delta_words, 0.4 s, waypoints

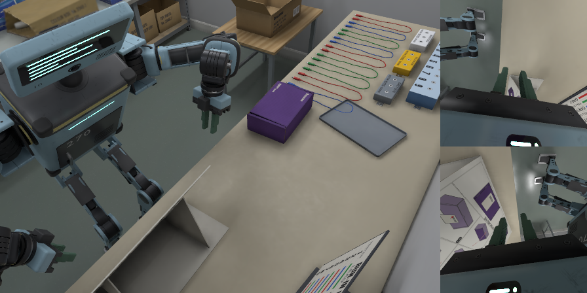R -434 761 397, 24 89 38, -84 0 54, 30. L -84 728 789, -15 97 -18, 76 0 -65, 25. Base. Camera 913, -5 72 69, 100 7 0

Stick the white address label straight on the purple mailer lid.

R left 1 down 1 near 32 tipnear 4 tipright 7 L right 0 B500500500
